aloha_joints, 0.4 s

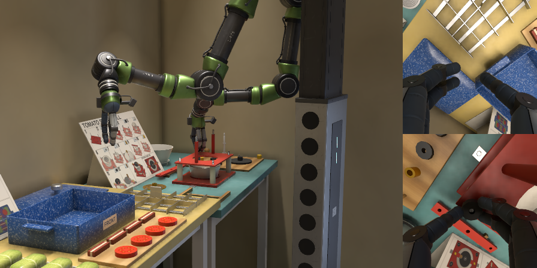R joints -36 -1 89 -39 -77 -104, 443 -41 111, 0 0 -100, -82 57 0, 18, tips 0 -17 144, 12 19 146, -12 18 146. L joints 48 18 90 -42 -106 -98, 353 631 253, 0 0 -100, -79 61 0, 27, tips 0 23 145, 12 -21 147, -12 -21 147. Torso joints 814. Base. Camera -733 1902 536, 50 -85 -16, -86 -51 0
[0.841, 0.312, 1.564, -0.728, -1.842, -1.716, 0.21, 0.000, 0.023, 0.145, 0.012, -0.021, 0.147, -0.012, -0.021, 0.147, -0.627, -0.014, 1.559, -0.676, -1.336, -1.815, 0.15, 0.000, -0.017, 0.144, 0.012, 0.019, 0.146, -0.012, 0.018, 0.146, 0.814, 0.000, 0.000, 0.000]

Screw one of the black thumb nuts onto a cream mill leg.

[0.840, 0.314, 1.560, -0.728, -1.842, -1.714, 0.21, 0.000, 0.022, 0.146, 0.012, -0.021, 0.147, -0.012, -0.021, 0.147, -0.633, 0.084, 1.436, -0.687, -1.654, -1.385, 0.03, 0.000, 0.001, 0.136, 0.012, 0.002, 0.140, -0.012, 0.002, 0.140, 0.814, 0.000, 0.000, 0.000]
